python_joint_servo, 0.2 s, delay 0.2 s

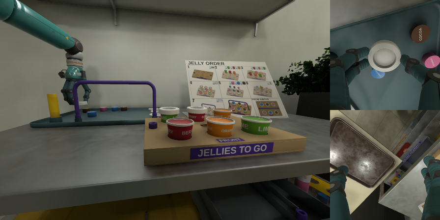R joints 150 81 -91 110 124 -98 -29, 418 -207 241, 0 0 -100, 0 100 0, 126, tips 0 -75 146, 12 74 147, -12 74 147. L joints 94 124 -91 70 -64 81 -1, 296 730 75, 0 0 -100, 83 55 0, 52, tips 0 34 146, 12 -34 146, -12 -35 147. Torso joints 389. Base. Head 43 9. Camera 164 63 121, 72 67 -16, 68 -73 0
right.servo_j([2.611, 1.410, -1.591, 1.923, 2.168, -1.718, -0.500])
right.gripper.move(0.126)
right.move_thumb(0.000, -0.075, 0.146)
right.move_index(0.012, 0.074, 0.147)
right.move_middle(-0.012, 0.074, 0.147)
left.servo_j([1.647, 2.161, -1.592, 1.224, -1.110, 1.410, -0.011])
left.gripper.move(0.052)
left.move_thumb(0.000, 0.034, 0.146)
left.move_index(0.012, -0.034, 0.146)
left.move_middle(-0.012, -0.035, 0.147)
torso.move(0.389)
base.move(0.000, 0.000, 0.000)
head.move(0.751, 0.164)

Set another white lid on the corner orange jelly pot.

left.servo_j([1.656, 2.123, -1.314, 1.333, -1.215, 1.606, 0.232])
left.gripper.move(0.037)
left.move_thumb(0.000, 0.020, 0.143)
left.move_index(0.012, -0.023, 0.145)
left.move_middle(-0.012, -0.023, 0.145)
